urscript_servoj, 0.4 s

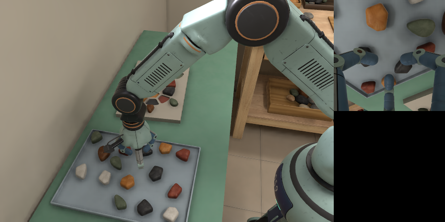R joints 4 40 95 -1 41 68, 535 -43 67, 0 -1 -100, 32 -95 1, 40, tips 0 -28 132, 24 14 133, -25 14 133. Torso joints 322. Base. Camera 382 474 765, 9 -72 -69, -99 -11 -1
servoj([0.0734, 0.7004, 1.6563, -0.0150, 0.7220, 1.1830])
rq_move(182)
set_thumb([0.000, -0.028, 0.132])
set_index([0.024, 0.014, 0.133])
set_middle([-0.025, 0.014, 0.133])
set_torso([0.322])
set_base([0.000, 0.000, 0.0000])

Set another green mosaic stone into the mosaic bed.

servoj([-0.1250, 0.7890, 1.5265, -0.0171, 0.7608, 1.1894])
rq_move(183)
set_thumb([0.000, -0.029, 0.132])
set_index([0.024, 0.014, 0.132])
